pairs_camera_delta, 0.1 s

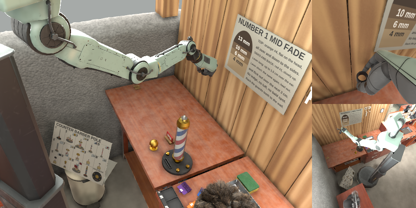R 280 -184 1431, 3 38 93, 99 13 -8, 23, tips 20 26 148, 20 82 150, 8 53 82, -13 49 73. Base. Camera 1836, 5 -77 -64

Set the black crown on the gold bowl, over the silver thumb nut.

position x=-1 y=+1 z=-4 grip=-15 thumb thumb_x=+0 thumb_y=+4 thumb_z=-1 index index_x=+0 index_y=-5 index_z=-1 middle middle_x=+0 middle_y=+0 middle_z=+0 ring ring_x=+0 ring_y=+0 ring_z=+0 | base forward=+0 left=+0 turn_left=+0.0
